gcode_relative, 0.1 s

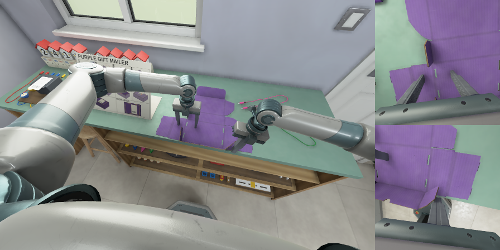R 458 -144 834, -9 17 -98, -1 -98 -17, 0. L 573 107 815, 0 0 -100, 0 -100 0, 84. Base. Head 11 54. Camera 125 14 1450, 57 12 -82, 20 -98 0

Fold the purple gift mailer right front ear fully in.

T1 G91 G1 X10.1 Y11.7 Z3.7 A1.9 B-0.9 C-0.3 S0.0
T2 G91 G1 X-0.3 Y-0.5 Z0.3
